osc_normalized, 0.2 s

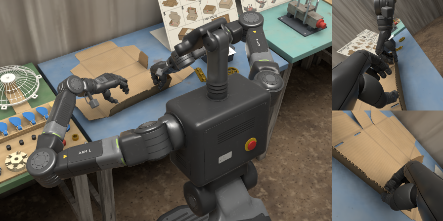R 461 -55 55, 0 0 -100, 98 20 0, 0, tips 15 41 124, 17 54 125, 4 53 125, -13 50 122, -27 50 109. L 433 136 112, 4 -47 -88, -8 88 -47, 36, tips 15 -21 125, 21 -72 125, 4 -72 125, -13 -73 121, -28 -75 109. Base. Camera -655 684 1211, 59 -41 -69, -55 -84 3

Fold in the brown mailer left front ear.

[0.000, 0.002, -0.026, 0.000, 0.000, 0.000, 1.00, 0.001, 0.006, -0.006, 0.001, -0.007, -0.006, 0.000, 0.000, 0.000, 0.002, -0.010, -0.008, 0.000, 0.000, 0.000, 0.000, 0.000, 0.000, 0.000, 0.000, 0.000, 0.23, 0.000, 0.000, 0.000, 0.000, 0.000, 0.000, 0.000, 0.000, 0.000, 0.000, 0.000, 0.000, 0.000, 0.000, 0.000, 0.000, 0.000, 0.000]
